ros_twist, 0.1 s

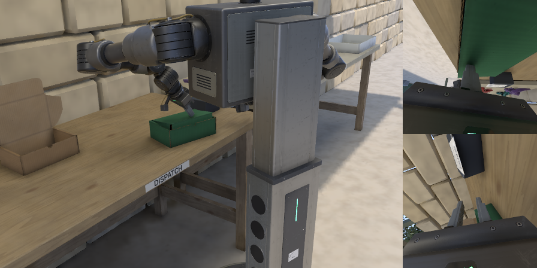R 522 -264 94, 85 47 -25, -25 -5 -97, 28. L 438 -33 114, 9 -57 -82, 100 3 9, 0. Base. Camera -861 831 645, 76 -53 -37, -58 -81 -3

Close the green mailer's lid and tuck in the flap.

right_twist: {linear: {x: 0.153, y: -0.158, z: -0.030}, angular: {x: -0.25, y: -0.02, z: -0.50}}
right_gripper: {position: 0.028}
left_twist: {linear: {x: 0.000, y: -0.002, z: -0.063}, angular: {x: 0.00, y: 0.00, z: 0.00}}
left_gripper: {position: 0.000}
cmd_vel: {linear: {x: 0.000, y: 0.000}, angular: {z: 0.00}}
